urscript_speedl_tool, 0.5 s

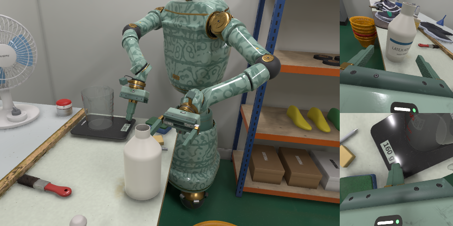R -148 457 907, -20 87 -45, -93 -1 38, 0. L 10 386 631, -47 25 -84, -87 1 49, 110. Camera 495, 2 43 90, 100 -4 0

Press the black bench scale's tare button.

speedl(in_tool([-0.011, -0.001, 0.019, 0.00, 0.00, 0.00]), a=5) # right
rq_move(255) # right
speedl(in_tool([0.000, 0.000, 0.000, 0.00, 0.00, 0.00]), a=5) # left
rq_move(0) # left
